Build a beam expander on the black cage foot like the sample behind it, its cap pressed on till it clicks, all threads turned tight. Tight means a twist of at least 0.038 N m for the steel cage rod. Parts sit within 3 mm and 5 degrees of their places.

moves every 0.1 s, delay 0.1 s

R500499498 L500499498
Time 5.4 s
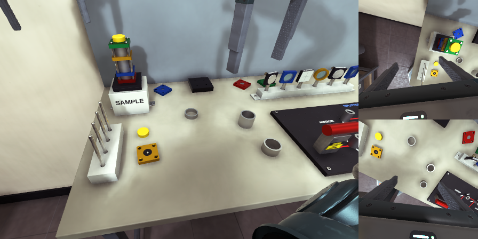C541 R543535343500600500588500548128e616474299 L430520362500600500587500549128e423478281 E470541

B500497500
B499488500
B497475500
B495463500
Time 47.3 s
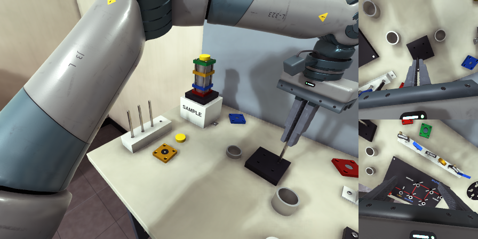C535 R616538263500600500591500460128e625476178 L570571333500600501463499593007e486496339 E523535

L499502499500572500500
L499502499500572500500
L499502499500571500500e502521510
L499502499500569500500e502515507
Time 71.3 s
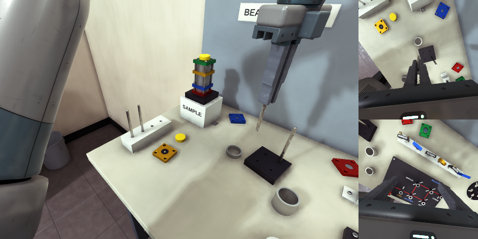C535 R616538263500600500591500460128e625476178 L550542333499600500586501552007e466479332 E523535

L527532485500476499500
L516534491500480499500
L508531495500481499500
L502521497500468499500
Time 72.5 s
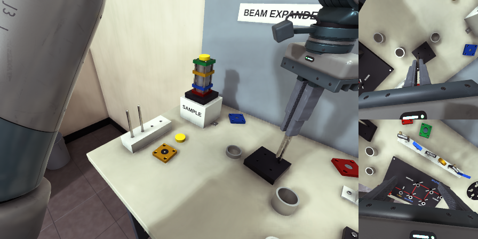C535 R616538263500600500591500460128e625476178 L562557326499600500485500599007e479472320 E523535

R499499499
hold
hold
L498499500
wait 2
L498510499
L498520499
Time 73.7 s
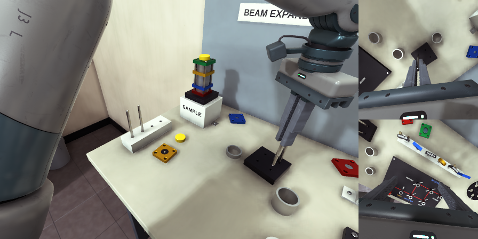C535 R616538263500600500591500460128e625476178 L562565326499600500485500599007e480474322 E523535

L498511499
L499508499
hold
L499503500
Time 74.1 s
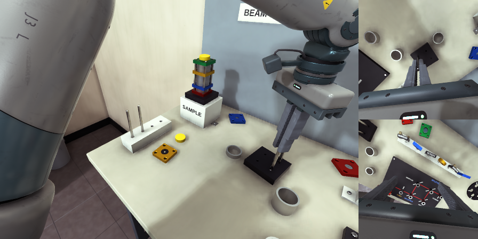C535 R616538263500600500591500460128e625476178 L562570326500600500484499599007e481475323 E523535

hold
hold
L498502500500522499500e499508509
L498502500500543499500
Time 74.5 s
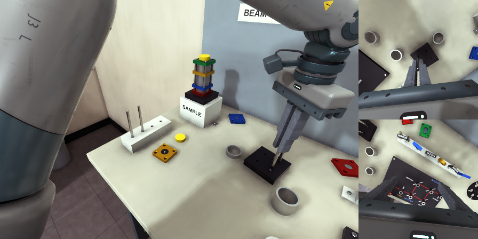C535 R616538263500600500591500460128e625476178 L562570327499600500484500599007e481475323 E523535

L498502500500560500500
L498502500500566500500e494526529
L498502500500568499500
L498502500500568499500e496527526
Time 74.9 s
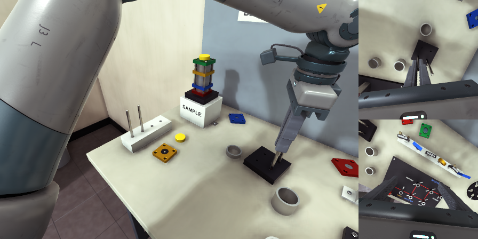C535 R616538263500600500591500460128e625476178 L562570327499600501547500588007e480480329 E523535

L499502500500568499500
L499502500500568500500
L499502500500569500500e499528522
L499502499500569500500
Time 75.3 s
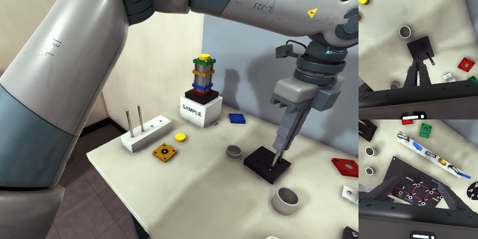C535 R616537263500600500591500460128e625476178 L562570327500600501595500531007e479489337 E523535

L499502499500569500500
L499502499500568500500e501527517
L499502499500568500500
L499502499500569500500e502525514
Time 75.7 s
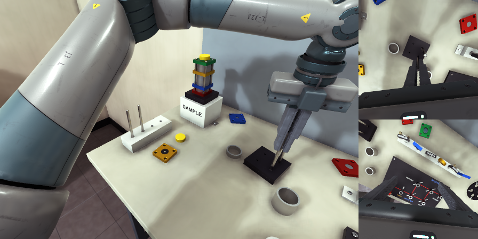C535 R616537263500600500591500460128e625476178 L562570327500600501590500456007e479497343 E523535

L499502499500569500500
L499502499500565500500
L499502499500547500500
L499502499500527500500e502509504
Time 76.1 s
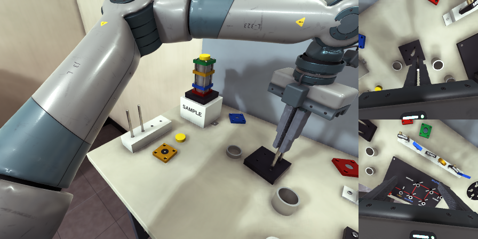C535 R616537263500600500591500460128e625476178 L562570327500600501536500407007e479504347 E523535

hold
hold
hold
hold
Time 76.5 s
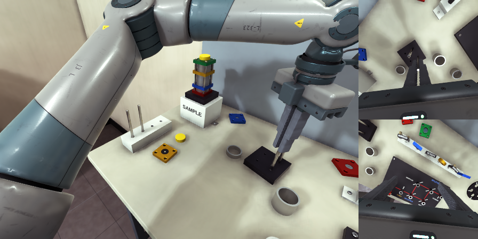C535 R616538263500600500591500460128e625476178 L562570327500600500522500402007e479506348 E523535

L499501499500478500510
L499501499500457500500
L499500499499440500500e499482491
L498498499499434500500
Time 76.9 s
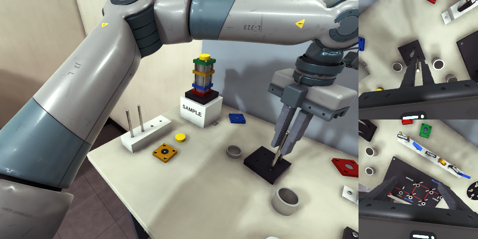C535 R616538263500600500591500460128e625476178 L562571326500600500547500412017e479505347 E523535

L498497500500432500500
L498497500500431500500e499476485
L499498500500431499500
L499498499500431499500
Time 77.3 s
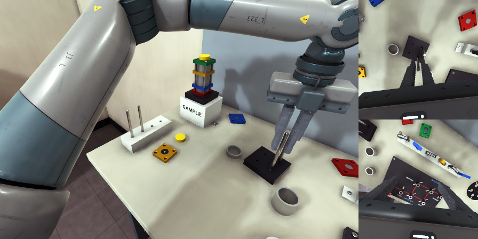C535 R616538263500600500591500460128e625476178 L562570326500600500595500470017e479498343 E523535

L499498499500431499500e501475482
L498499499500432500500
L498499500500432500500e503474478
L499499499500432499500
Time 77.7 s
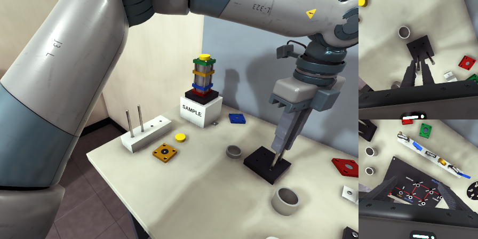C535 R616537263500600500591500460128e625476178 L562570326500600500589500546017e478489337 E523535

L499499500500431499500e504475476
L499499499500431499500
L498499500499431499500e507476473
L499499499500432499500
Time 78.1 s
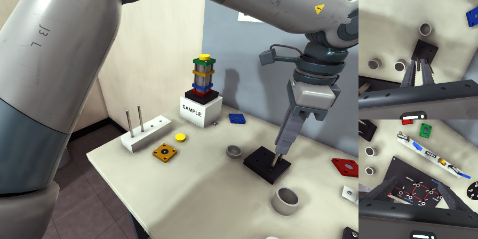C535 R616538263500600500591500460128e625476178 L562570326500600500531500595017e479481330 E523535

L498498500500432500500
L499499499500432500500e512478467
L499499500500431500500
L499499500500431499500
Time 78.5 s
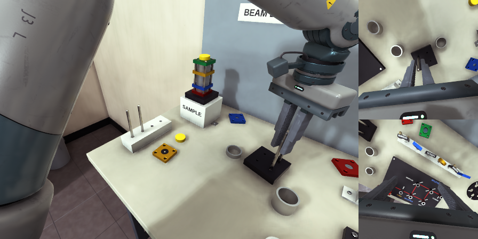C535 R616538263500600500591500460128e625476178 L562570326500600500455500590017e482473320 E523535

L499499500500431499500e516482462
L498498500500432500500
L498499500500433500500e514491474
L499499500500434500500e508496487
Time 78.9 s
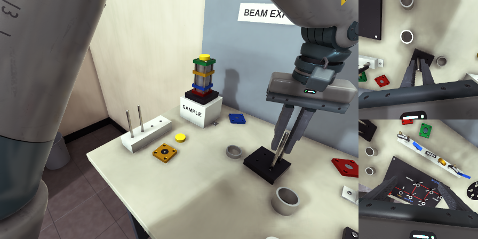C535 R616538263500600500591500460128e625476178 L562570326500600500405500532017e486467308 E523535

L499499500500434500500e503500497
L499499500500435500500e502501499
L498499500500435500500e502501500
L498499499500435500500e502501500
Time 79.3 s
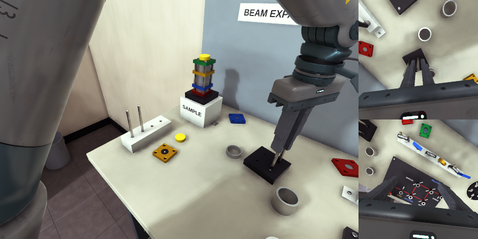C535 R616538263500600500591500460128e625476178 L562570327500600500409500459017e488465304 E523535

L498499499500449500500e501501501
L499499499500470500483e500503506
L499500499500503500500e490512528
L499501499500533500500e482523549
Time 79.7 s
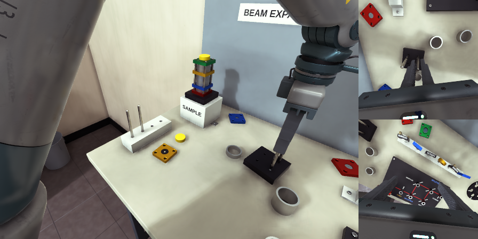C535 R616538263500600500591500460128e625476178 L562570327500600500441500419007e488465304 E523535

L499502500500554500500
L499502500500564499500
L499502500500568499500
L499502500500569500500
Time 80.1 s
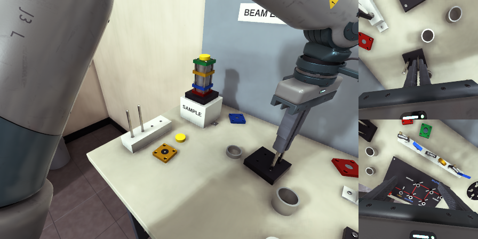C535 R616538263500600500591500460128e625476178 L562570326500600501407500463007e483472318 E523535

L499502500500570500500
L499502500500570500500
L499502499500570500500
L499502499500569500500
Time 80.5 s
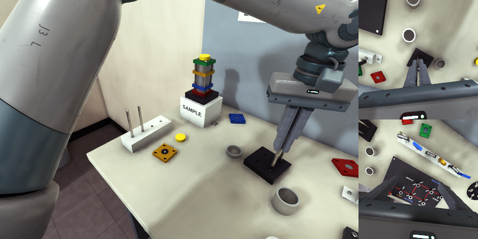C535 R616538263500600500591500460128e625476178 L562570327500600501405499530007e480481329 E523535

L499502499500569500500e498528525
L499502499499570500500
L499502499500570500500
L499502499500570500500e501527519
